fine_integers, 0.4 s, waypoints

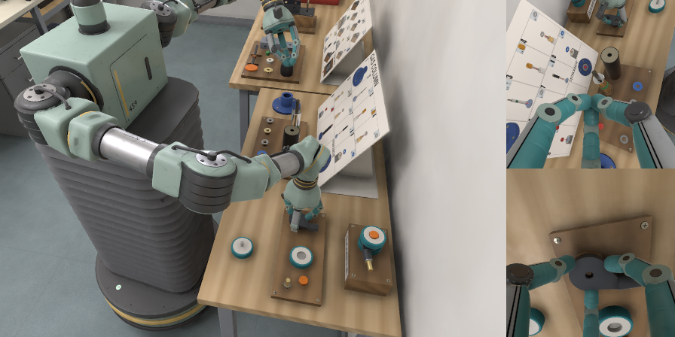R 554 -46 41, 0 0 -100, 84 -54 0, 39, tips 0 -28 146, 23 13 146, -24 15 146. L 420 288 311, 47 -47 -74, -66 -75 6, 0, tips 0 8 147, 6 -3 147, -7 -3 147. Base. Camera 606 -632 836, -21 66 -72, 95 31 1
55372,-4645,4056,-27530,-15096,15,3946,0,-2824,14586,2289,1292,14577,-2426,1526,14612,42032,28831,31093,25215,-9167,9319,0,0,837,14681,608,-299,14744,-673,-302,14736,0,0,0

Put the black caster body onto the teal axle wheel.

54726,-5318,8317,-26170,-17373,32,2445,0,315,12930,-1383,-803,11917,1361,-814,11855,42039,28836,31092,25217,-9166,9314,0,0,500,14515,100,-14,14455,-157,-8,14441,12,10,0
